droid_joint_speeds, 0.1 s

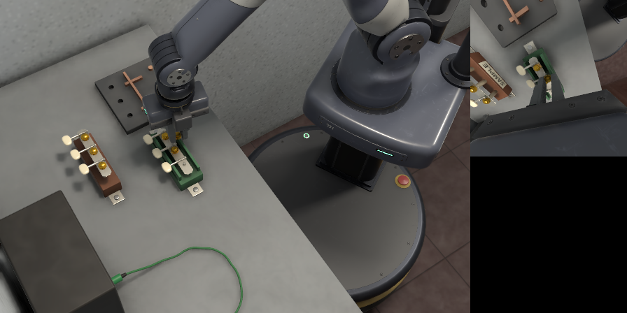R joints 43 38 100 0 42 86, 354 -278 79, 0 0 -100, -77 64 0, 13. Torso joints 534. Camera 904 104 1116, -46 -22 -86, -48 88 4

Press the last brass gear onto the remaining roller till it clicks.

[-0.33, 0.05, -0.04, 0.05, -0.02, -0.28, 1.00, 0.000]
